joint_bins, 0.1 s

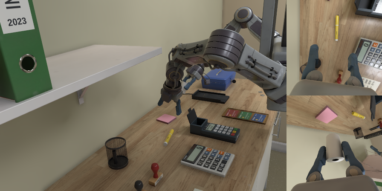R joints 136 27 18 113 -13 -1 -59, 465 -104 172, 48 61 -63, -77 64 3, 34. L joints 139 42 43 110 48 -22 58, 425 202 191, 25 -24 -94, -95 14 -29, 72. Torso joints 561. Base. Camera 76 1038 603, 45 -81 -36, -89 -46 -8

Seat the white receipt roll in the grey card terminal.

130 133 127 136 120 130 117 100 122 117 130 115 115 108 99 255 128 128 128 128
